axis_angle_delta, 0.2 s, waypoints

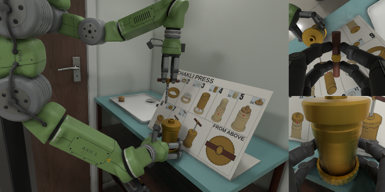R 463 -35 30, 70 69 -18, 70 -71 0, 52, tips 19 -33 147, 18 35 146, -18 42 146, -18 -40 146. L 467 48 253, 0 1 -100, 20 98 1, 7, tips 18 10 146, 18 -13 146, -18 -12 146, -18 11 146. Base. Camera 219 -666 411, 21 93 -29, 98 -20 5

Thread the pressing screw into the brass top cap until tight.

right position: 0.0 0.0 0.0; rotation: 0.88 -0.46 0.12 0.3; gripper: 3.7; thumb: 0.0 3.3 -1.2; index: -0.1 -4.7 -2.1; middle: -0.1 -5.0 -1.9; ring: -0.1 4.8 -1.8
left position: 0.4 -5.3 -0.1; rotation: -0.08 -0.04 1.00 5.5; gripper: 0.0; thumb: 0.0 -2.2 -1.1; index: 0.0 3.1 -1.7; middle: 0.0 3.2 -1.8; ring: 0.0 -3.1 -1.8
base: 0.0 0.0 0.0
